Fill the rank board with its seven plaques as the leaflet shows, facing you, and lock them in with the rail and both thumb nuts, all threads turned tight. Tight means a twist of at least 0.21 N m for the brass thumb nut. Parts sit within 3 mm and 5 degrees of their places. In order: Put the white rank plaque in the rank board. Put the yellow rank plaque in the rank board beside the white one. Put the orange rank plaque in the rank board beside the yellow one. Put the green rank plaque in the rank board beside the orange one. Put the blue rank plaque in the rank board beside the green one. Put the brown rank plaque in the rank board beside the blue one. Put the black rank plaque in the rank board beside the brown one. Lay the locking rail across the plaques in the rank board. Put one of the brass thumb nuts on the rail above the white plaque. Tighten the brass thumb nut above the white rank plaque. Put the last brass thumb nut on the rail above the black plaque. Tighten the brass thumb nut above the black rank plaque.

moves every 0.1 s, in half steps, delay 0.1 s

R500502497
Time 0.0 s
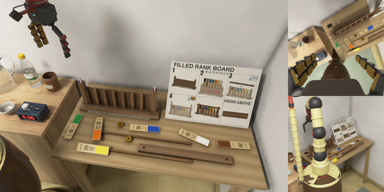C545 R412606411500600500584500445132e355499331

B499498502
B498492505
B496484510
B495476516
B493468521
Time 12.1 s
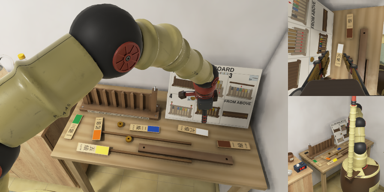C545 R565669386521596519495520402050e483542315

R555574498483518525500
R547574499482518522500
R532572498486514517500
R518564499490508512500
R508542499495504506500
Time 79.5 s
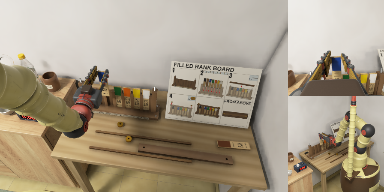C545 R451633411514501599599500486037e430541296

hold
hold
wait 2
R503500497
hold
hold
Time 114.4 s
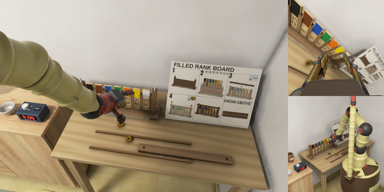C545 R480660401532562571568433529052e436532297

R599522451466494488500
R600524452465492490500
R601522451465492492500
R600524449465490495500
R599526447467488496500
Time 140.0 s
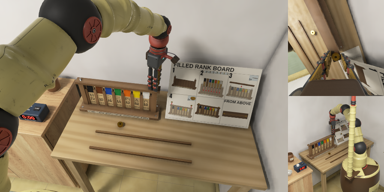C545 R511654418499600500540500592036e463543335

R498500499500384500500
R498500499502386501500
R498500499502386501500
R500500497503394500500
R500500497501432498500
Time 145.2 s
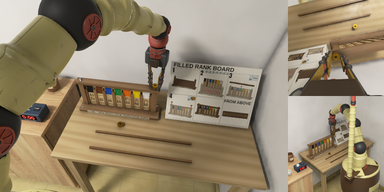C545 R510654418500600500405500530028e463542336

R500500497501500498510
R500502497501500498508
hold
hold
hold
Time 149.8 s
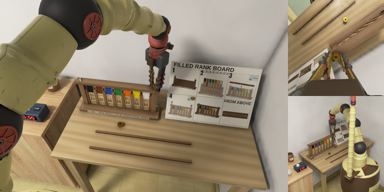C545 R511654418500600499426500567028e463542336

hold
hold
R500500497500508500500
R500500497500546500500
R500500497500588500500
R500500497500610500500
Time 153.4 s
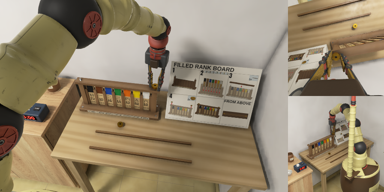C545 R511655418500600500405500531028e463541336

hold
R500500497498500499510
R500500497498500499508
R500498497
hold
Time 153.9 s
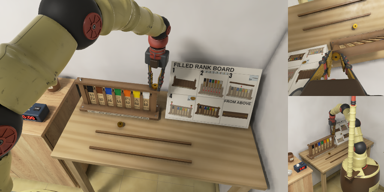C545 R511655418500600500405500531028e463542336

hold
hold
R498502499500492500500
R498502499502452501500
R498500499502410501500
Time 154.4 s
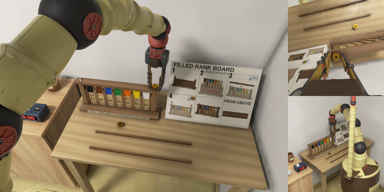C545 R511654418500600499404500529036e463542336

R498500499500390500500
R498500499500386500500
R498500499500386500500
R500500497502386501500
R498500496502386501500
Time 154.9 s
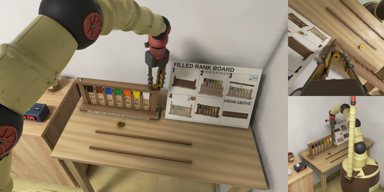C545 R511654419500600500420500440036e463542336

R498500496500386500500
R498500499500386500500
R500500500500386500500
R500502500502384501500
R500500500502384501500
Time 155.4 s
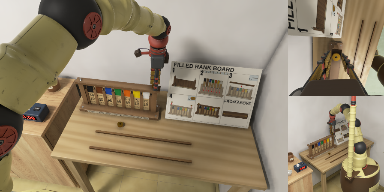C545 R511654419500600500511500401036e463542336

R498500499500386500500
R500500500500386500500
R497502500500386500500
R497502500502386501500
R494502501502386501500
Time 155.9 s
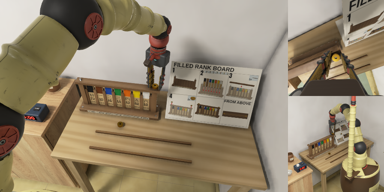C545 R511654419500600500592500460036e464542336

R496500499500386500500
R496500499501384498500
R494500498503384500500
R493500497502386501500
R494500495500386500500
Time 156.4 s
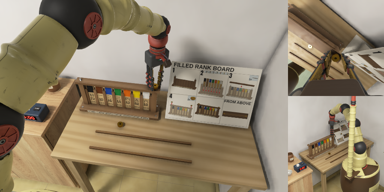C545 R510655419500600500580500560036e463542336

R495500493500386500500
R495500493500386500500
R498500493502386501500
R499500492502386501500
R502500491500386500500
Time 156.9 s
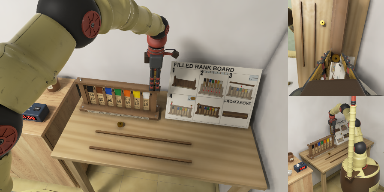C545 R509654418500600500489500599036e463541336

R501500493501392498482
R499502494500432500500
R498502496500474500500
hold
R498500499
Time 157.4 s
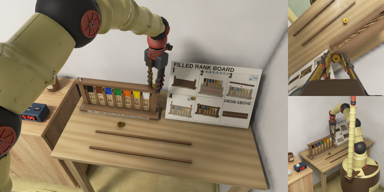C545 R510655417500600499426501567036e463541335

hold
hold
hold
hold
hold
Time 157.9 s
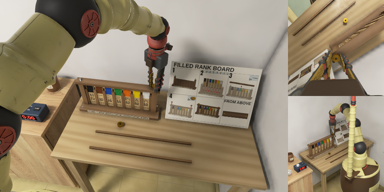C545 R510655417500600500426501567029e463541335

hold
hold
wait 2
R498500499500508500500
R497500500500546500500
R496500502500588500500
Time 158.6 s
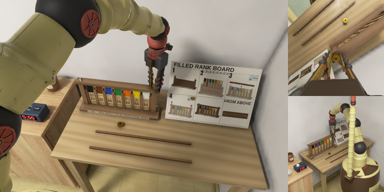C545 R510655417500600500427500568028e463541335

R497500503500610500500
R497500503500614500500
R499500504500614500500
R499500504498614499500
R501500506498616499500
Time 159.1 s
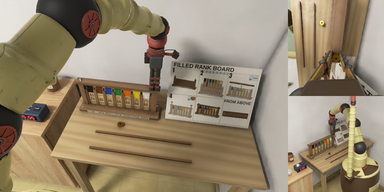C545 R509655418500600500511500599028e463541336

R502500504500616500500
R502500504500614500500
R505500504500614500500
R506500502500614500500
R506500502500614500500
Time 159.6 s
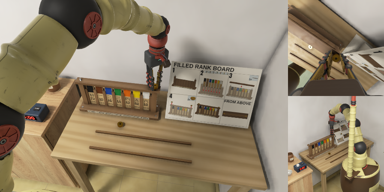C545 R510655419500600500592500540028e463542337

R506500499500616500500
R506500499501616498500
R505500497501614498500
R505500497501614498500
R504500495500614497500
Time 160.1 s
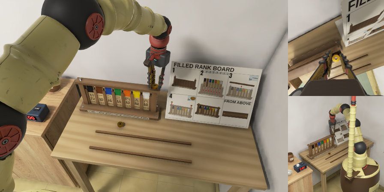C545 R511655419499600500581501441028e464543337

R504500495498614499500
R502500494498616499500
R502500494500616497500
R501500493500614497500
R499500494498614499500
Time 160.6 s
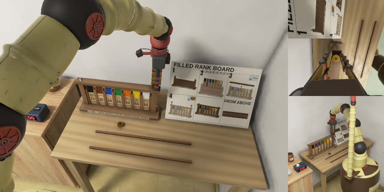C545 R512655418500600500489500401028e464542336

R498500493498616499500
R497500495498616499500
R495500496498614499500
R495500496498614499500
R494500498500614500500
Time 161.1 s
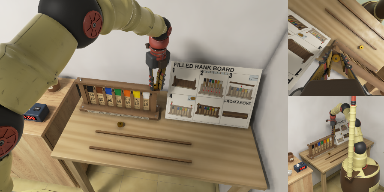C545 R511655417500600500409500460028e464541335

R494500498501608498500
R496500499501568498500
R498500499500526500500
hold
hold
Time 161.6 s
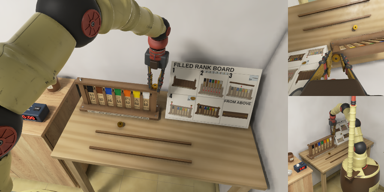C545 R510655417500600500405500530028e463540335

R500500497500500500510
R500500497500500500508
hold
hold
hold
hold
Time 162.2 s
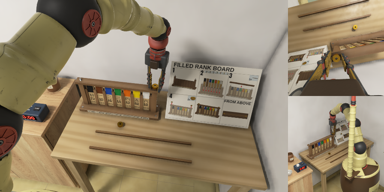C545 R510655417500600500405500531036e463540335

R498500499500492500500
R501500498501456498500
R503502497501416498500
R504502498500394500500
R503500500500390500500
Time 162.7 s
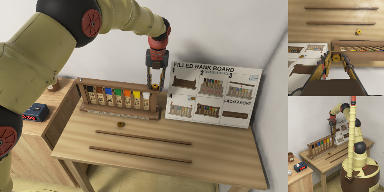C545 R511655417500600500400500500036e463540335

R504500501500390500500
R503500503500390500500
R503500503500390500500
R500500503502390501500
R499502502502390501500
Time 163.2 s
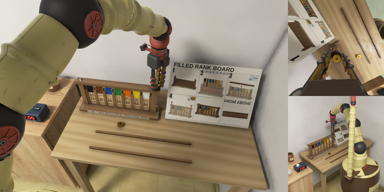C545 R512655418501600500447500415036e464541336

R500502503500390500500
R499500504500390500500
R497500503500390500500
R496500502500390500500
R493500502500392500500
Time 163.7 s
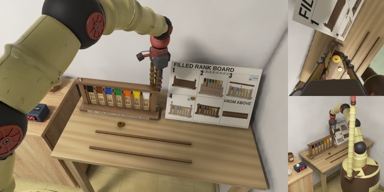C545 R512655419500600500543500410036e464542337

R493500502502392501500
R493500502502390501500
R493500499500390500500
R493500499501390498500
R493500497502390501500
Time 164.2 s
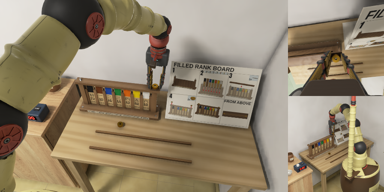C545 R511655420500600500599500487036e464542337

R493500497500390500500
R494502495500390500500
R494502495500390500500
R496500492502390501500
R495500493502398501481
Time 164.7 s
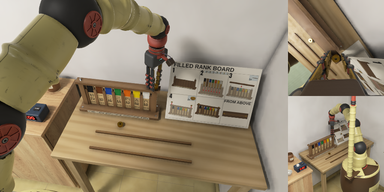C545 R510655419500600499564501577036e463542337

R497500495500436500500
R497502497500476500500
Re498512496
hold
hold
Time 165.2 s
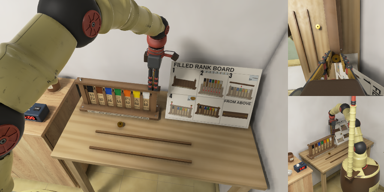C545 R509655419500600499520501598029e463542336

hold
hold
R500500500501506498500
R500500500501542498500
R500500503501580498500
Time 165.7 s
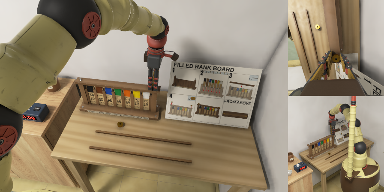C545 R509655419500600499525501597029e463542336

R502500504500600500500
R503500503500604500500
R503500503500604500500
R504500501500602500500
R504500501501602498500
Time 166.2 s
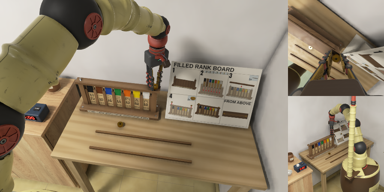C545 R510655420499600500592501540029e463543337

R506500499501604498500
R504500498500604500500
R504500498498604499500
R504500495498604499500
R502500494500596500500
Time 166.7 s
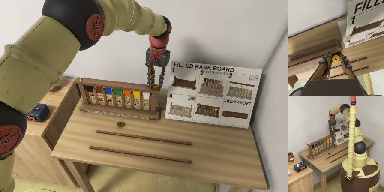C545 R511655420500600500586500449028e464543337

R501500496501562498500
hold
R498500499500506500500
hold
R498500499500502500516
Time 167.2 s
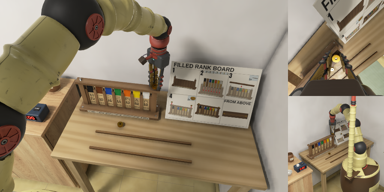C545 R512655419500600500563500422028e464543337

hold
hold
hold
hold
hold
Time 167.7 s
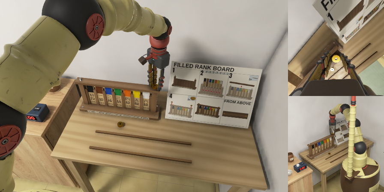C545 R512655419500600500563500422043e464543337

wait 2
R498500499
R498494499
R498482496
R495464493500496500500
R490448487500490500500
